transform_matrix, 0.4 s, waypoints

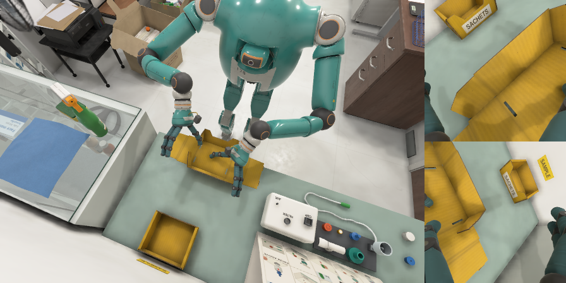R 591 -147 978, 73 24 -64, 67 -42 61, 126, tips 0 -90 135, 12 88 138, -12 88 138. L 619 6 888, 69 -39 -61, -66 -67 -33, 126, tips 0 102 125, 12 -101 130, -12 -101 130. Base. Camera 847 40 1651, -42 -13 -90, -31 95 1
right matrix: 0.119 0.674 0.730 0.591 0.877 -0.416 0.241 -0.147 0.466 0.611 -0.640 0.978; gripper: 0.126; thumb: 0.000 -0.090 0.135; index: 0.012 0.088 0.138; middle: -0.012 0.088 0.138
left matrix: 0.280 -0.664 0.694 0.619 -0.631 -0.672 -0.388 0.006 0.723 -0.330 -0.607 0.888; gripper: 0.126; thumb: 0.000 0.102 0.125; index: 0.012 -0.101 0.130; middle: -0.012 -0.101 0.130
base: 0.000 0.000 0.000

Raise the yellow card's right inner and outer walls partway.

right matrix: -0.130 0.709 0.693 0.544 0.920 -0.175 0.351 -0.177 0.370 0.683 -0.629 0.986; thumb: 0.000 -0.072 0.146; index: 0.012 0.070 0.147; middle: -0.012 0.070 0.147
left matrix: 0.261 -0.642 0.721 0.620 -0.664 -0.662 -0.349 0.008 0.701 -0.388 -0.599 0.877; thumb: 0.000 0.099 0.127; index: 0.012 -0.102 0.128; middle: -0.012 -0.102 0.128
